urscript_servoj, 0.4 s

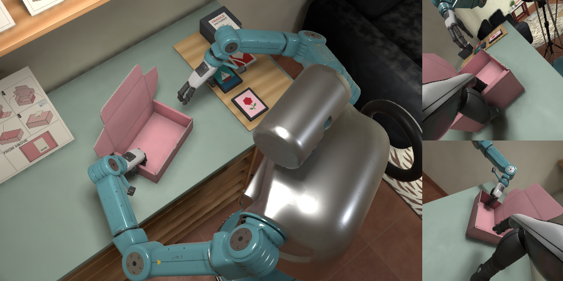R joints 42 49 -35 114 73 -73 -21, 455 -191 949, 5 0 -100, 43 90 2, 96, tips 15 -12 123, 21 104 125, 4 106 126. L joints 56 28 -55 77 82 -72 -57, 505 115 853, 0 2 -100, 0 100 2, 4, tips 15 -38 123, 21 -57 124, 3 -56 122. Torso joints 320. Base. Camera 66 464 2191, 19 -38 -90, -87 -50 3
servoj([0.7318, 0.8552, -0.6032, 1.9975, 1.2817, -1.2706, -0.3697]) # right
rq_move(0) # right
set_thumb([0.015, -0.012, 0.123]) # right
set_index([0.021, 0.104, 0.125]) # right
set_middle([0.004, 0.106, 0.126]) # right
servoj([0.9796, 0.4946, -0.9548, 1.3513, 1.4365, -1.2621, -0.9906]) # left
rq_move(246) # left
set_thumb([0.015, -0.038, 0.123]) # left
set_index([0.021, -0.057, 0.124]) # left
set_middle([0.003, -0.056, 0.122]) # left
set_torso([0.320])
set_base([0.000, 0.000, 0.0000])

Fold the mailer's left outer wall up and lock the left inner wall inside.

servoj([0.7336, 0.8528, -0.6045, 1.9926, 1.2819, -1.2711, -0.3721]) # right
set_index([0.021, 0.106, 0.124]) # right
servoj([1.0036, 0.4603, -1.0027, 1.3196, 1.3621, -1.2726, -0.9467]) # left
rq_move(255) # left
set_thumb([0.016, -0.058, 0.114]) # left
set_index([0.021, -0.048, 0.120]) # left
set_middle([0.005, -0.046, 0.116]) # left
